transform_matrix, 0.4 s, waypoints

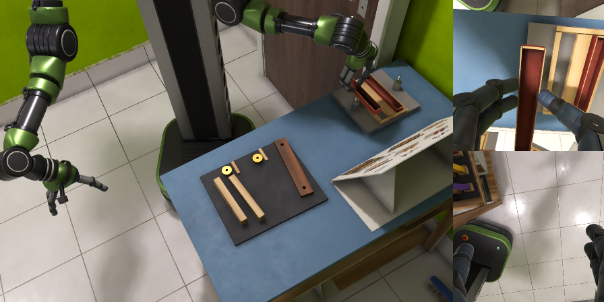R 598 -221 135, 2 0 -100, 45 -89 1, 126, tips 0 -75 146, 12 74 147, -12 74 147. L 202 588 136, 2 -2 -100, -49 87 -3, 20, tips 0 19 145, 12 -18 146, -12 -18 146. Base. Camera 1111 340 1122, -55 -12 -82, -5 99 -11
right matrix: 0.894 0.448 0.025 0.598 0.448 -0.894 0.002 -0.221 0.023 0.010 -1.000 0.135; gripper: 0.126; thumb: 0.000 -0.075 0.146; index: 0.012 0.074 0.147; middle: -0.012 0.074 0.147
left matrix: -0.873 -0.488 0.017 0.202 -0.488 0.872 -0.025 0.588 -0.003 -0.030 -1.000 0.136; gripper: 0.020; thumb: 0.000 0.019 0.145; index: 0.012 -0.018 0.146; middle: -0.012 -0.018 0.146
base: 0.000 0.000 0.000

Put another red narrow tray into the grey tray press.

right matrix: 0.894 0.448 0.025 0.598 0.448 -0.894 0.001 -0.221 0.023 0.010 -1.000 0.135
left matrix: -0.872 -0.489 0.012 0.154 -0.489 0.872 -0.017 0.636 -0.003 -0.021 -1.000 0.071; gripper: 0.005; thumb: 0.000 0.009 0.142; index: 0.012 -0.011 0.144; middle: -0.012 -0.011 0.144
base: 0.000 0.000 -0.001
